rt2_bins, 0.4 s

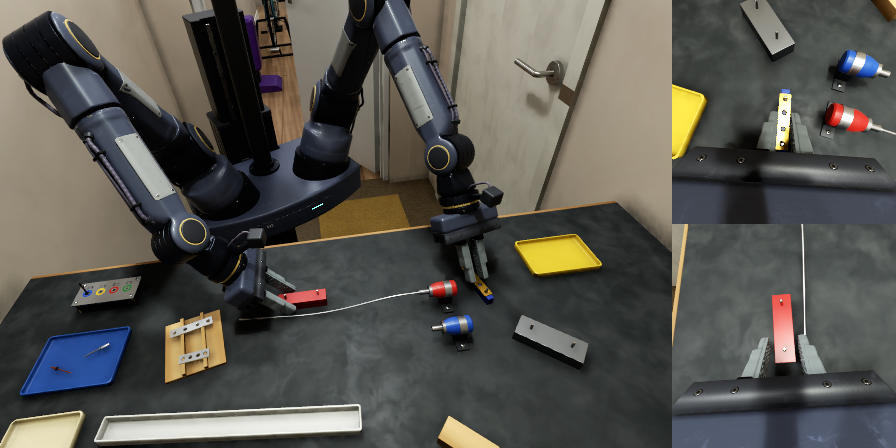R 463 -150 20, 25 56 -79, 91 -42 0, 36. L 620 164 32, 56 -12 -82, -20 -98 0, 15. Base. Camera 911 -254 578, -68 33 -66, 51 86 -8

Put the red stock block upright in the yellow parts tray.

0 128 128 127 127 128 127 255 128 128 128 128 128 128 255 128 128 128
